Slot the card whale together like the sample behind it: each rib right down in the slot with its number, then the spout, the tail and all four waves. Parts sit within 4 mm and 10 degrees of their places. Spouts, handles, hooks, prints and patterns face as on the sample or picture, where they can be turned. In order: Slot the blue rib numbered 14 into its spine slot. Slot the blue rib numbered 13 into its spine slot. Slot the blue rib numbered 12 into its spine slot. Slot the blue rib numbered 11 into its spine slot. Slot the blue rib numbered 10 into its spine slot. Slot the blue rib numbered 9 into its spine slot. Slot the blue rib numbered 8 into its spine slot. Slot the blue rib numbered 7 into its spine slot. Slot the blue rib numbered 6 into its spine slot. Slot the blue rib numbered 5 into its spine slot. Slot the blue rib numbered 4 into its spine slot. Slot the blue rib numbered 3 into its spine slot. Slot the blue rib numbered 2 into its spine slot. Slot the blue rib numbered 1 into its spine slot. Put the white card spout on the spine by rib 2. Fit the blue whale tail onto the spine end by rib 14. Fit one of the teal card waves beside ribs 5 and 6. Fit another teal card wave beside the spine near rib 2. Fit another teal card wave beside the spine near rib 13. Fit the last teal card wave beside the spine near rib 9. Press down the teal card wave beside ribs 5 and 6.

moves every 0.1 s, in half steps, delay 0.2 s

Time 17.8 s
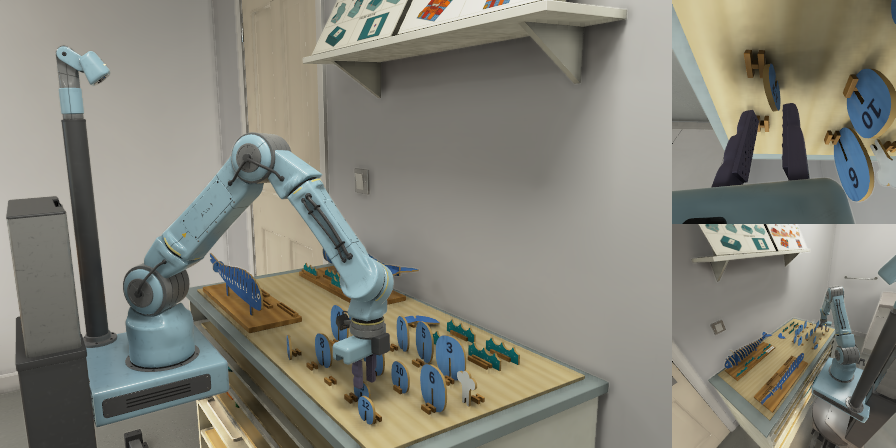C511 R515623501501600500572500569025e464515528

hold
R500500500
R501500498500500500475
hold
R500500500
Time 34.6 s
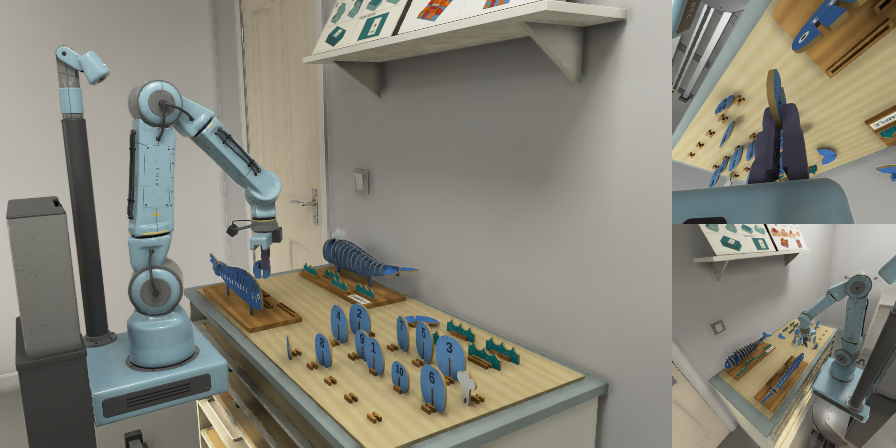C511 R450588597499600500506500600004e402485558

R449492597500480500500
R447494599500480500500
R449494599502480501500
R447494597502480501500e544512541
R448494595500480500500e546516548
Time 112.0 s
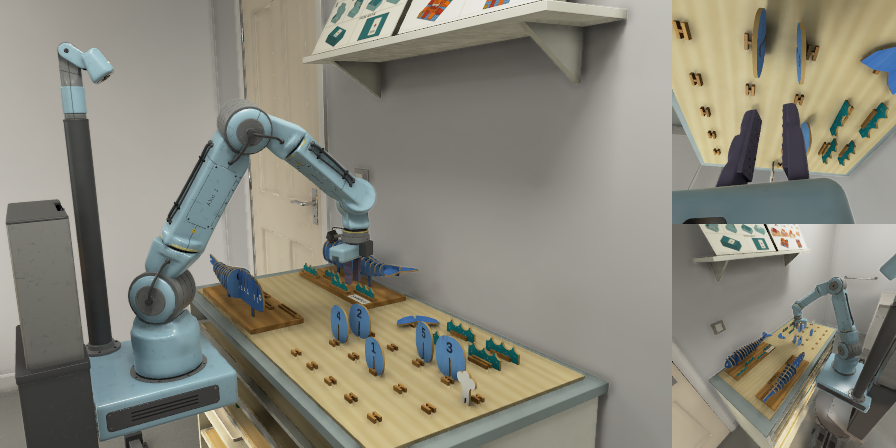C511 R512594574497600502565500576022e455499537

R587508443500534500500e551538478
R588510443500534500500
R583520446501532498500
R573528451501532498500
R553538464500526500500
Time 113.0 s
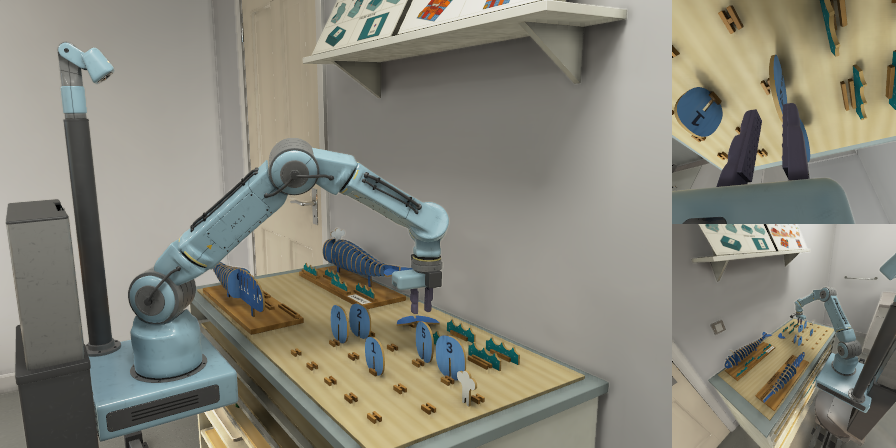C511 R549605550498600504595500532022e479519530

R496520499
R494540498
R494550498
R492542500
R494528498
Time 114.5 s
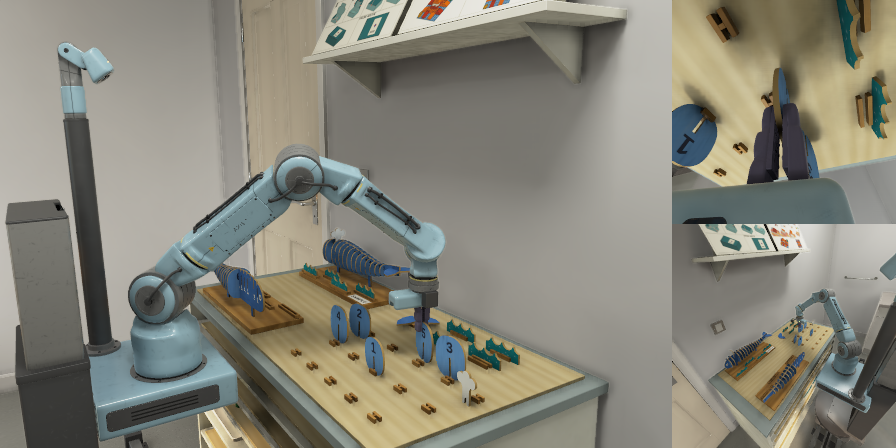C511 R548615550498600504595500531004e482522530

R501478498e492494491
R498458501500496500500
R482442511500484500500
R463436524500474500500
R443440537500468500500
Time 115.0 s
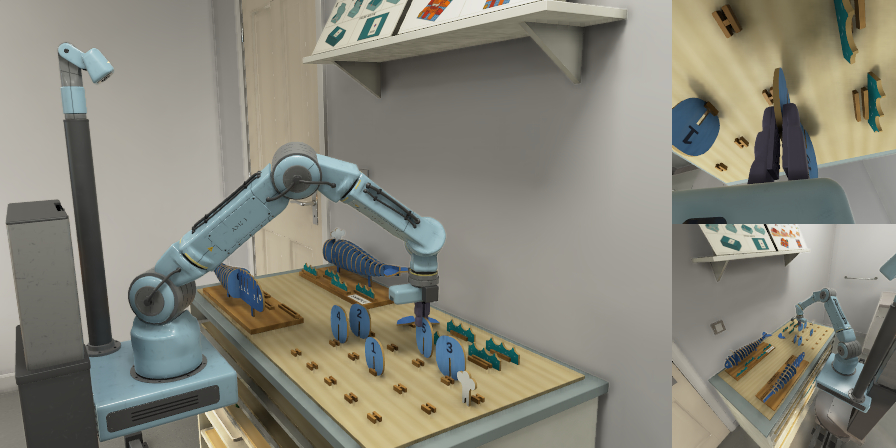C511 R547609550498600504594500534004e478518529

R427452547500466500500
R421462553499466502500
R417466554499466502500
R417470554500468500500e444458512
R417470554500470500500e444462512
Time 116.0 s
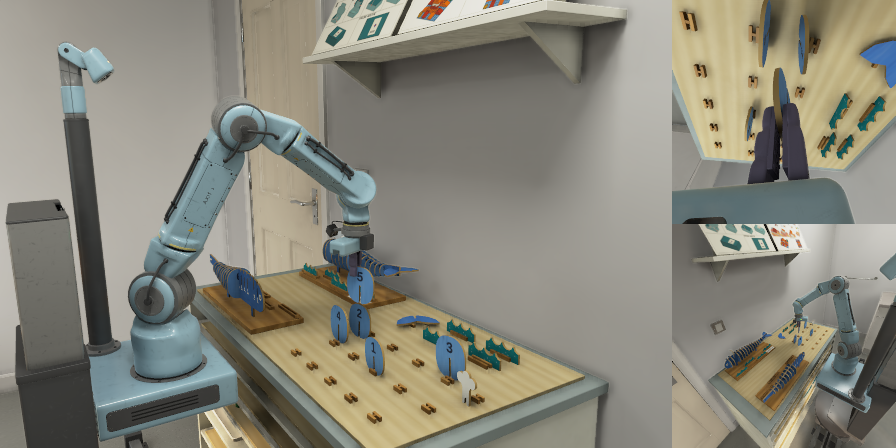C511 R508588575498600502559500581004e450496536

R417478554500466500500
R413478557500466500500
R413480557500468500500
R412482557500466500500
R412484557500464500500
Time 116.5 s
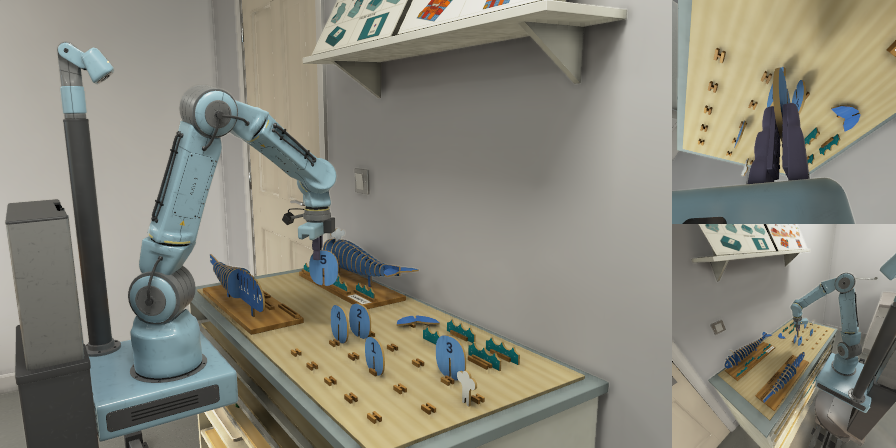C511 R484582590498600500531501595004e434490542

R414486555500466500500
R414488555500466500500
R413488557500464500500
R413490557500466500500
R411492558500466500500
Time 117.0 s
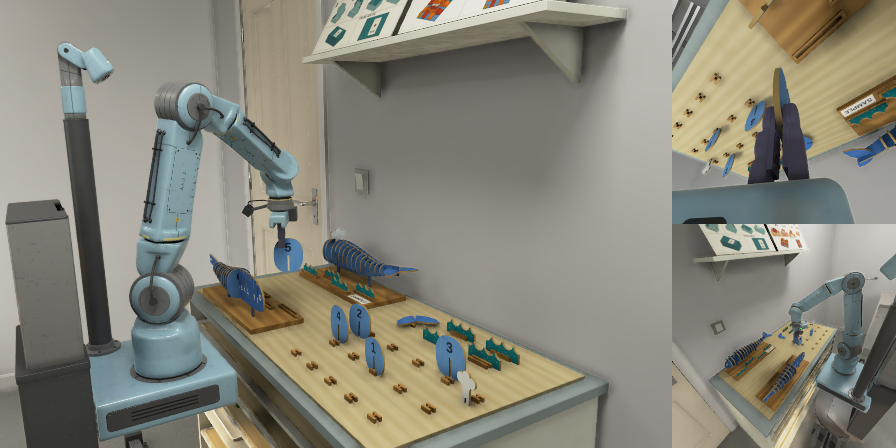C511 R460578605499600499499501600004e421487547

R414492555500466500500e507502511
R416496556502464501500
R423504554502464501500
R440516540500470500500
R461524524500478500500
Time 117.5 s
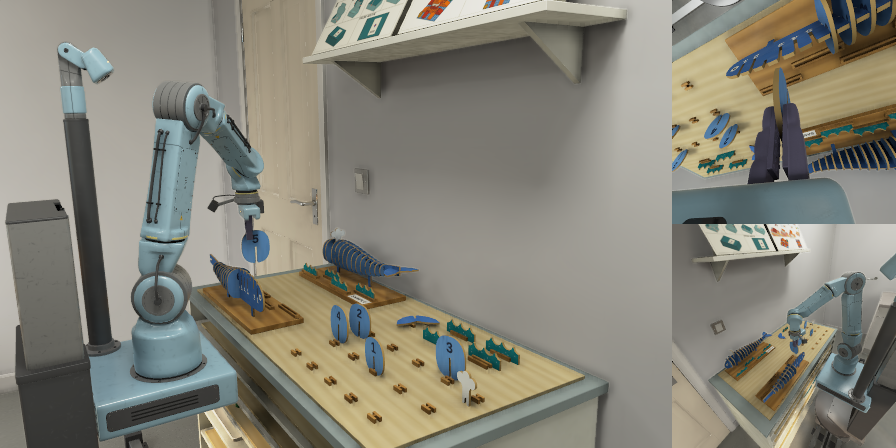C511 R434576621500600499462501593004e422487552

R482516511
hold
R500500500500500500500
hold
R501502498
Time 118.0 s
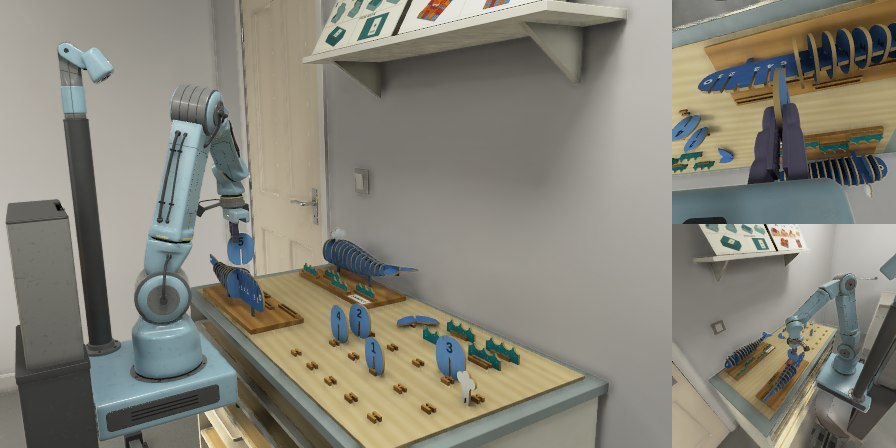C511 R427579626500600499451501587004e426489555

R499508496
R499516496
R499518498502498501500
R498520499
R498530499500500500500
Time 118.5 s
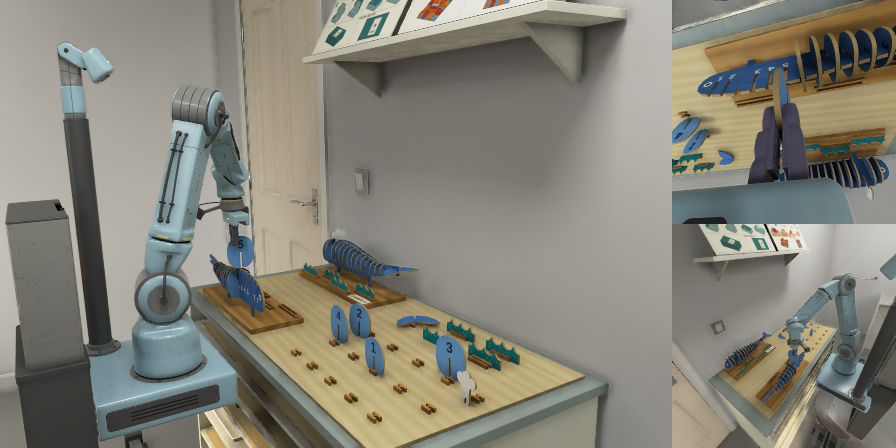C511 R426581625500600499450501587004e426489556

R500540500
R500546500
R500544500
R500536500
R501528498
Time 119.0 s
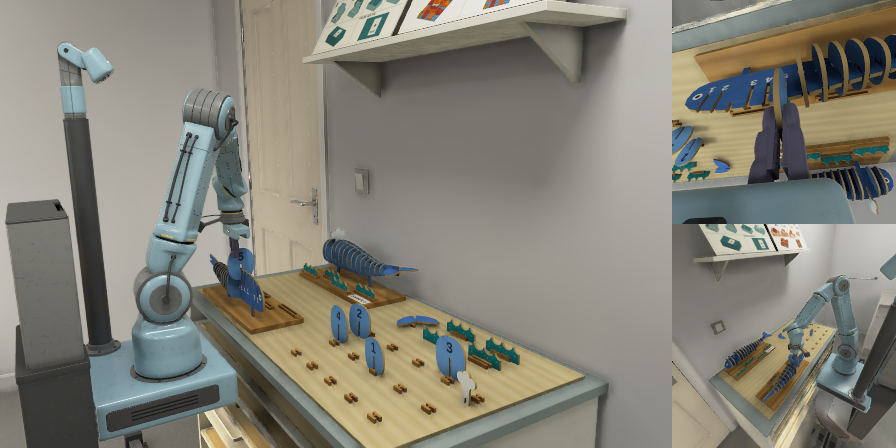C511 R426591625500600500450500587004e431491560

R501526498
R500528500
R500530500
R498530499
R499530498e519514519
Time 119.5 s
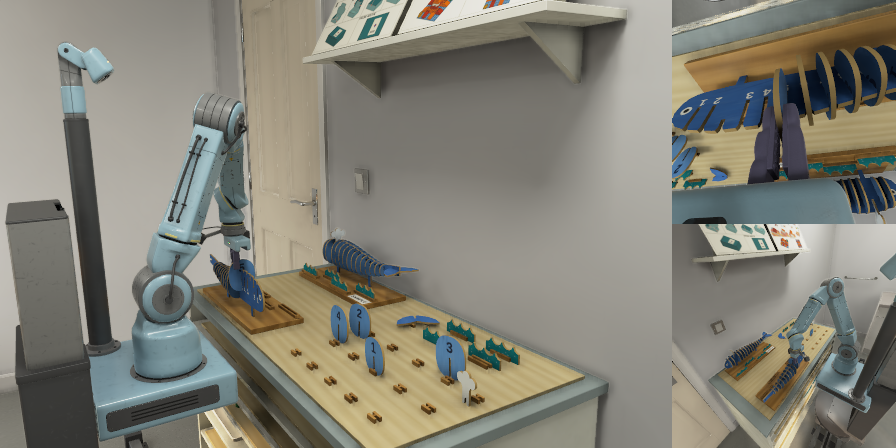C511 R426599625500600500450501587004e435494565

R501530498
R501534498
R501528498
R499514498
hold
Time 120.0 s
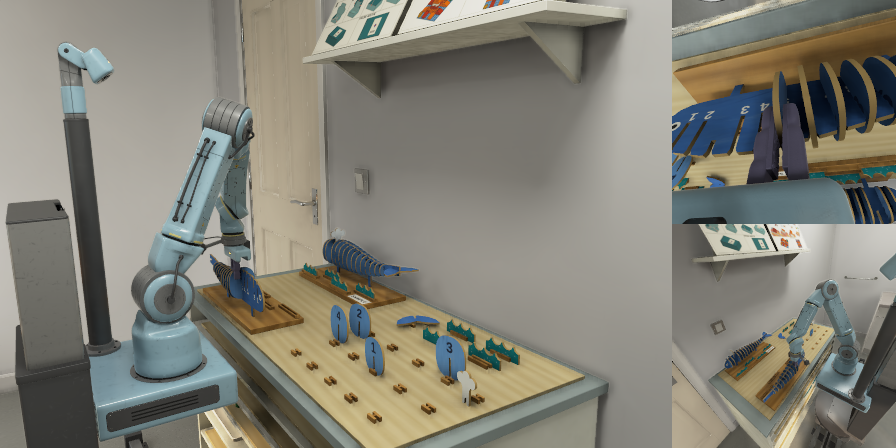C511 R427606625500600500450500587004e439496569

hold
R500502500500500500507
R500500500500500500510
hold
R500500500
hold
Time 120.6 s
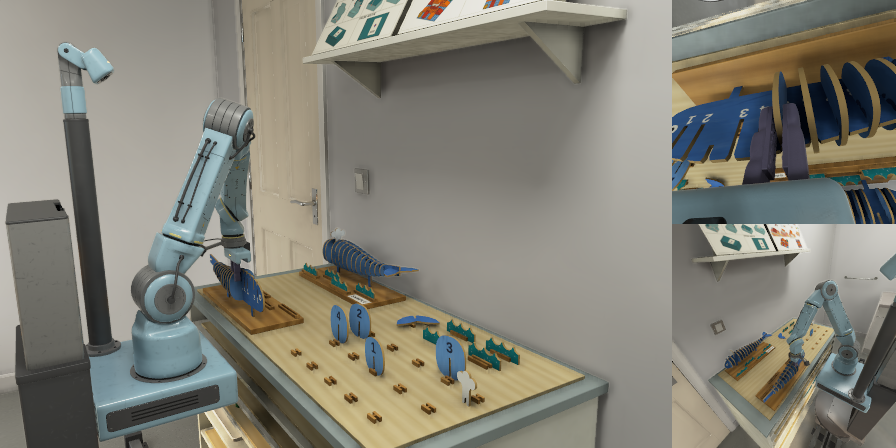C511 R426606625500600500450500586012e439497570

hold
R499496502
R499490504
R499474502
R500456500500502500500
R503438497500506500500
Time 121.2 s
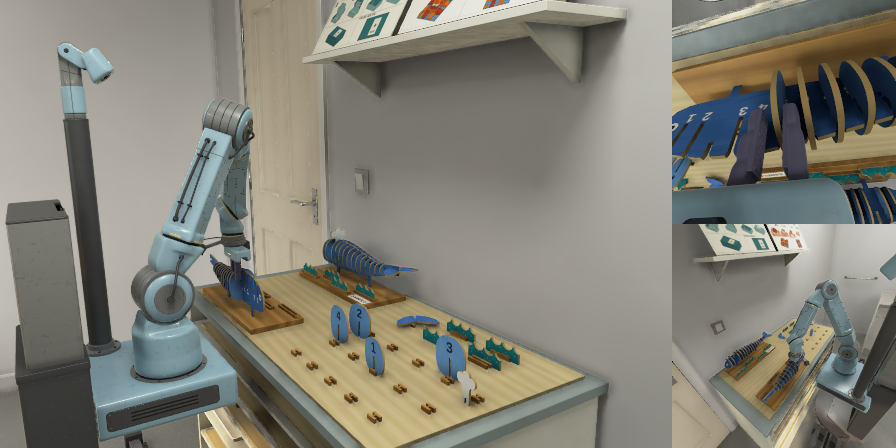C511 R426605626500600500450500587016e439497570

R510434495500514500500
R528450484499524502500
R546470472499532502503
R557488465499536502500
R562500461500538500504
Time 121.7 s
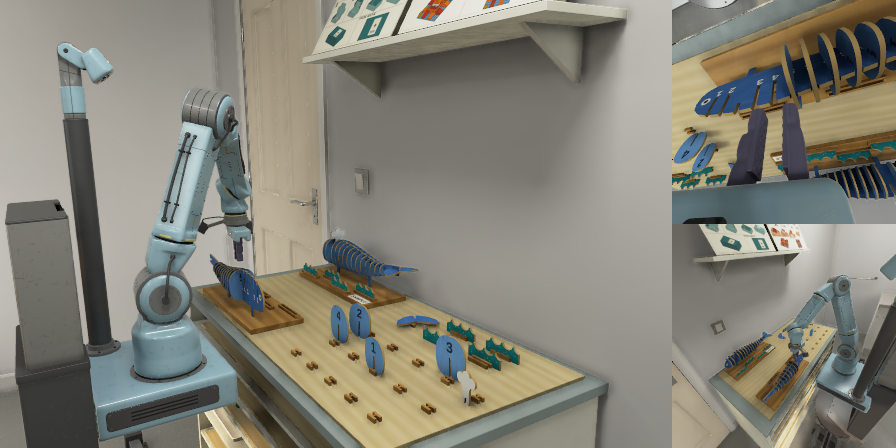C511 R430590623500600500463500593016e431491559

R567506458500538500500e505496476
R568508456499536502500e511500478
R570512455499536502500
R568512456500538500500
R567510458500538500500
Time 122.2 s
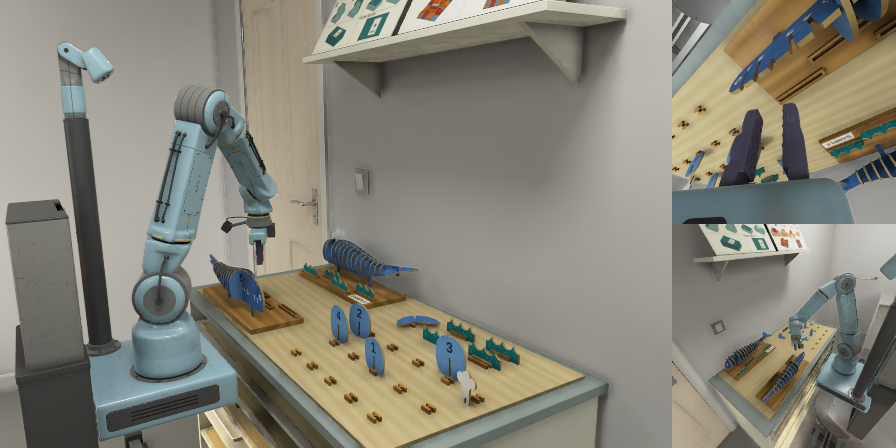C511 R448591612498600500497500600021e430489552

R567510458500536500503
R567510458500536500500
R565510457499536502500
R567510458499538502500
R567510460500536500500
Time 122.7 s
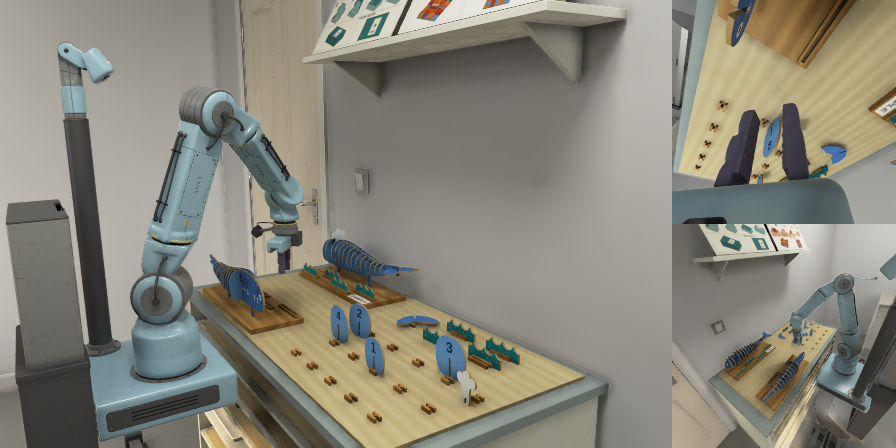C511 R466594600498600501532500595024e434490548

R563510459500536500500
R563512459500538500500e534512483
R565512459500538500500
R562512461500536500500
R562516461500536500500
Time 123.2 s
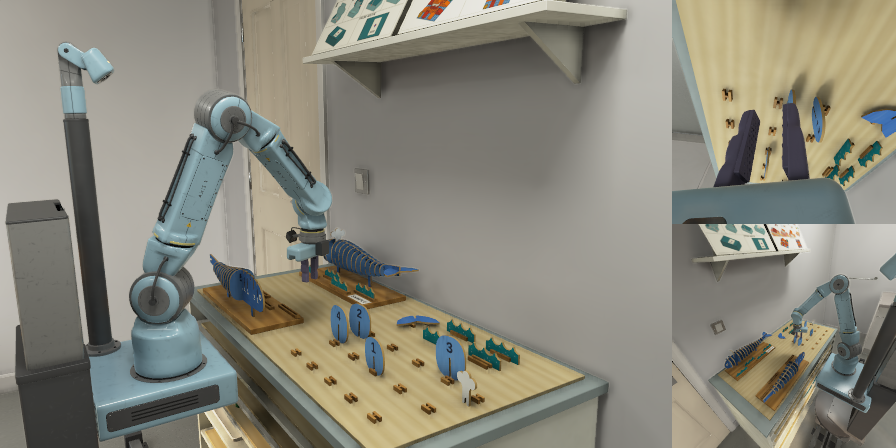C511 R484597589497600502563500578024e442493544

R559520464502536501500
R546528472502532501500
R531530480500524500500
R513520491500512500500
R503506497
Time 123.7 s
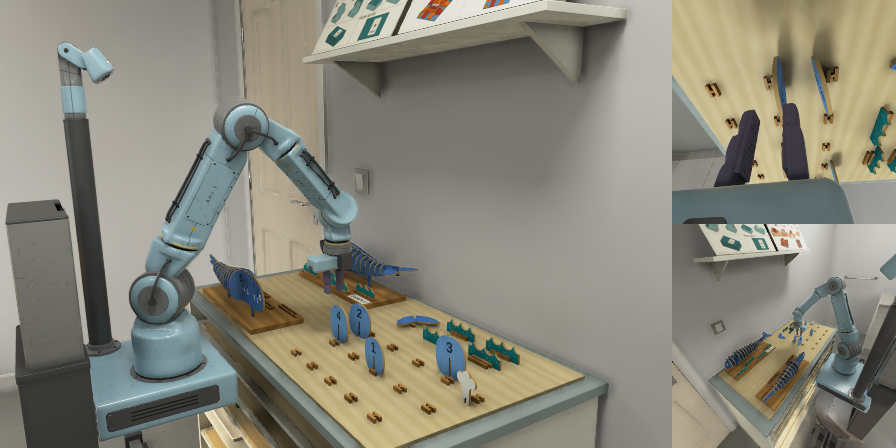C511 R499602580497600504584500554024e452497542

R500500500
hold
R500504500
R494520498
R490538497
R491544495
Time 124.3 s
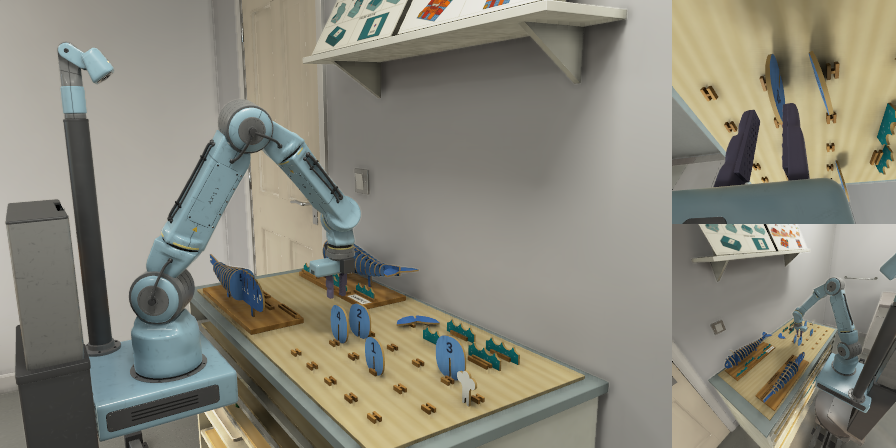C511 R500605580497600504586500551024e455499542

R491542495
R492530498
R498514499
hold
R500500500
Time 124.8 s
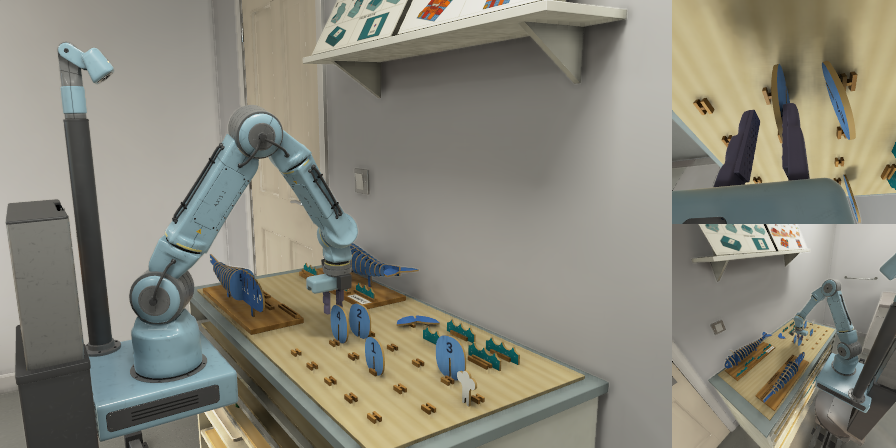C511 R498614579497600504586500551024e459501544

R500498500500500500476
hold
R500500500
hold
hold
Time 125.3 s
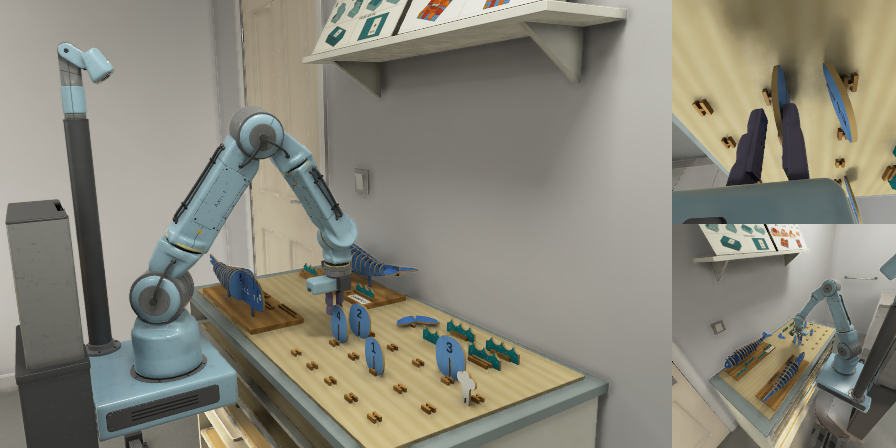C511 R498615578497600504586500551010e459502544

hold
R500498500
R500478500
R498456501500496500500e472482487
R484438510498484499500e459474485
R471430518498470499500e446470492
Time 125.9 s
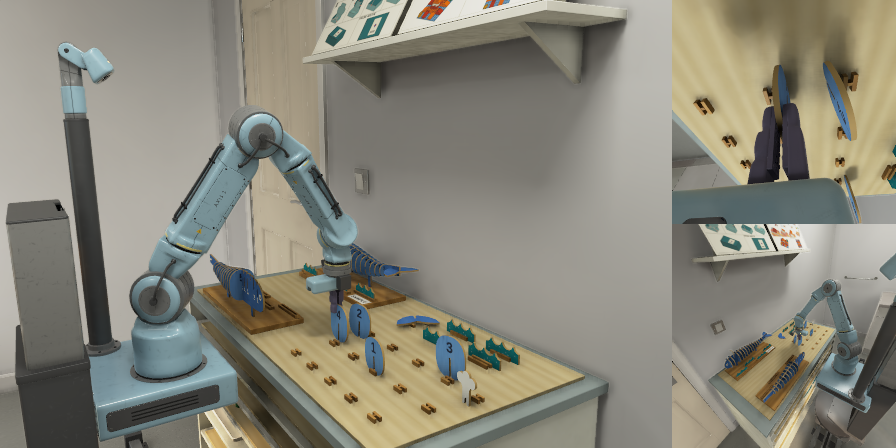C511 R498613579497600504586500551004e458501543

R458434527500464500500
R446444534500462500500
R440452538498462499500
R438454539498462499500
R436458539500462500500
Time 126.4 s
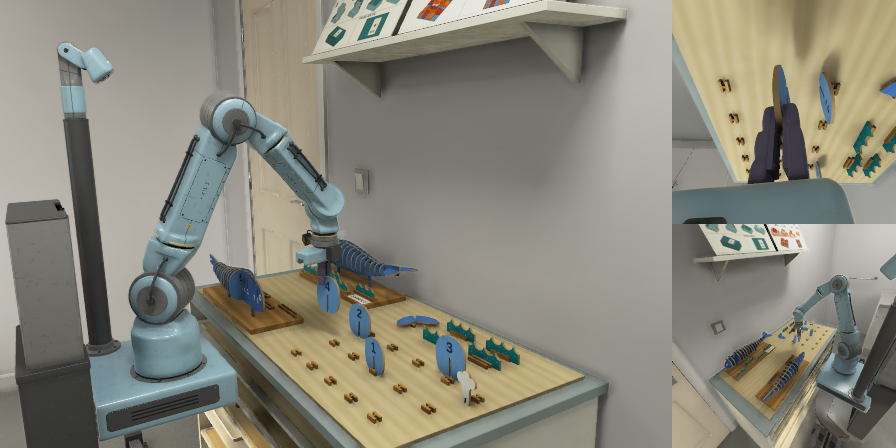C511 R487595585497600502567500574004e440492543

R436462539500462500500
R437464541500462500500
R437468541500464500500
R438470539500464500500
R438474539500462500500
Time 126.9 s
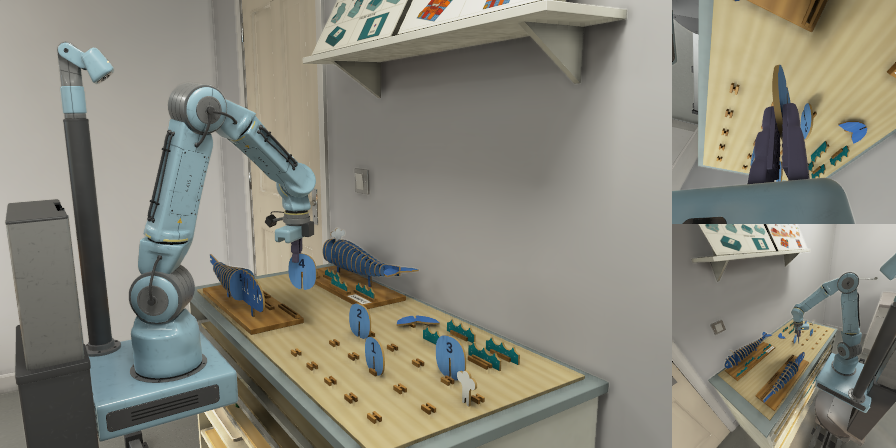C511 R471584595497600501539500592004e427488545

R438476539500462500500
R438480538501462498500
R438482539501462498500
R438486539500462500500
R440488538500462500500
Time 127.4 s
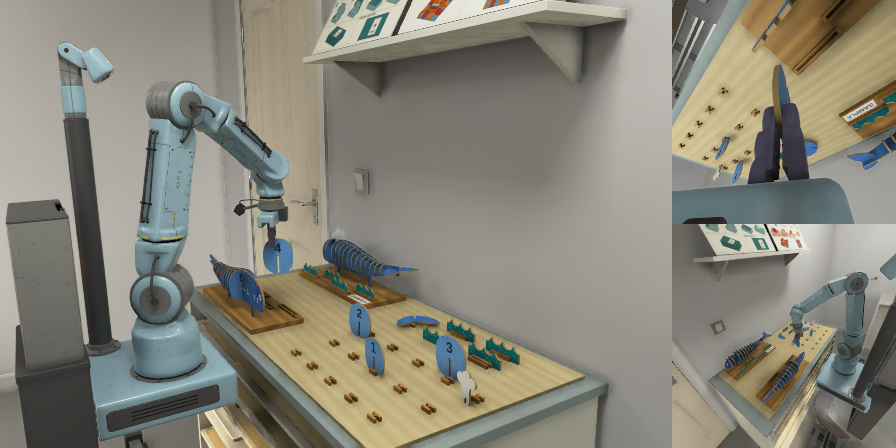C511 R454577606498600500504500600004e416486547

R440490538501462498500
R442496539501462498500
R445502535500464500500
R456512528500468500500
R466520521500474500500e534506511
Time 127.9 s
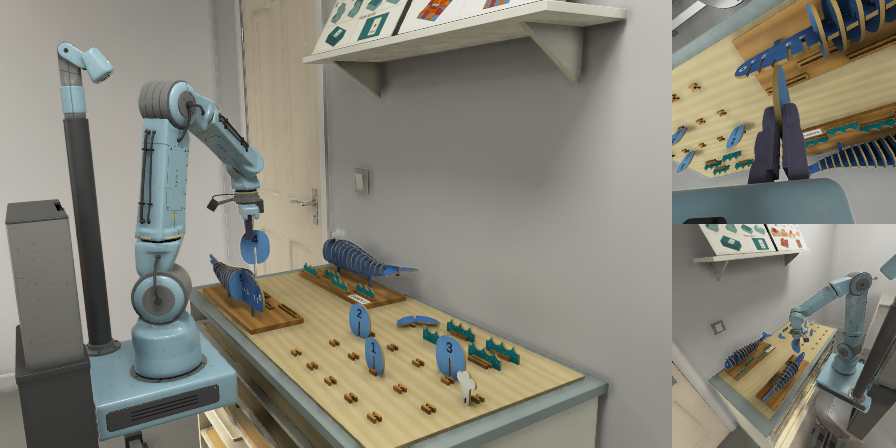C511 R437575616500600499468501595004e413486549

R484516512500486500500e527504506
R497506503500496500500
hold
hold
R499516498
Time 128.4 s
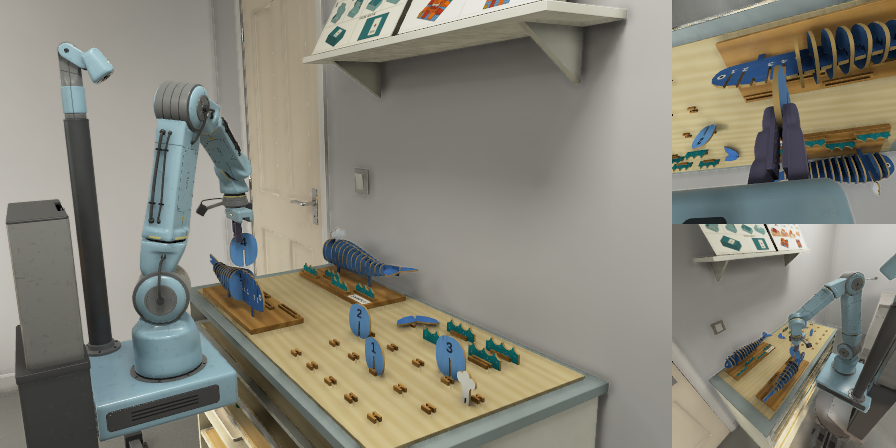C511 R430578621500600499450501587004e419487551

R499534496
R499546498
R498550499
R498548499
R500540500499500502500
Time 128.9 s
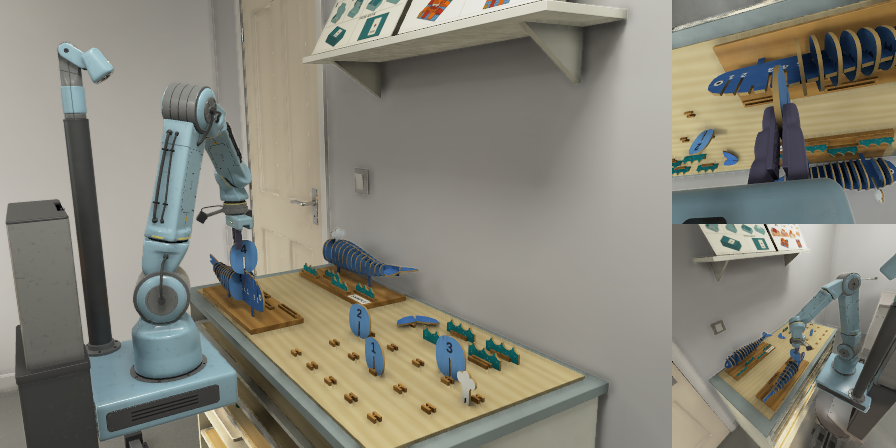C511 R430584620500600499450501587004e423488553

R500532500
R500526500
R499526498
R499528498
R500530500
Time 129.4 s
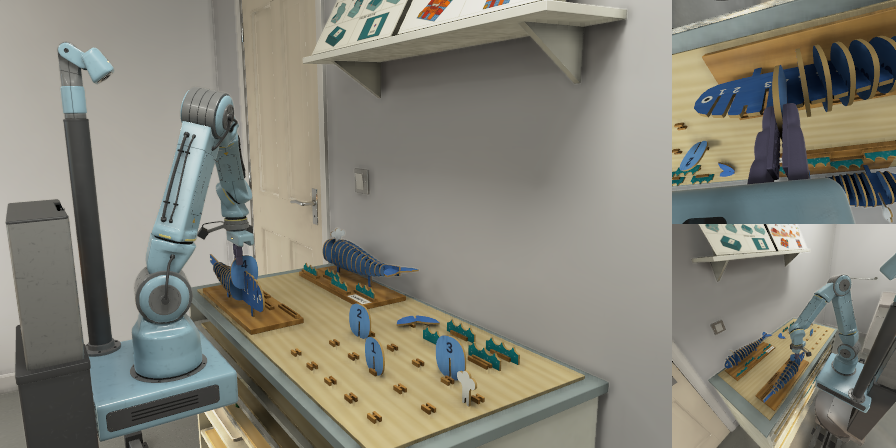C511 R430595620500600499450501587004e432491559

R500530500
R499530498
R499528498
R498524499
R500518500
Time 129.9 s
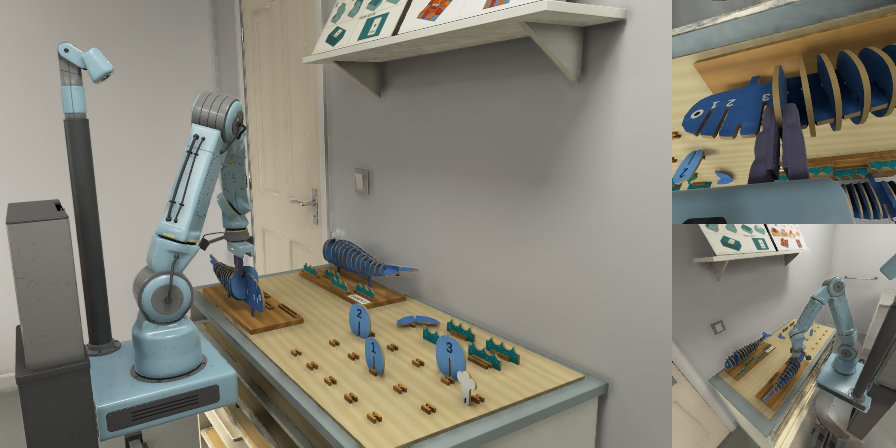C511 R430602620500600499450501587004e435493563

R501512498
Re513506504
hold
hold
R500506500500500500507
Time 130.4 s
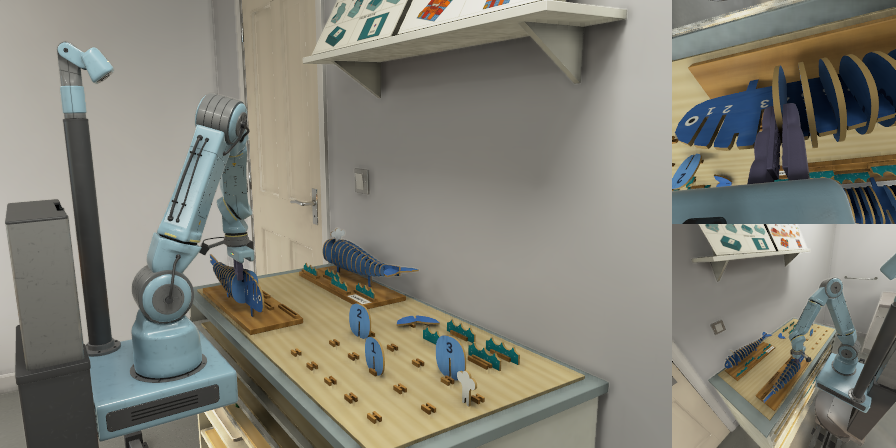C511 R430604620500600499450501587004e437494565

R500502500500500500510
R500500500
hold
hold
hold
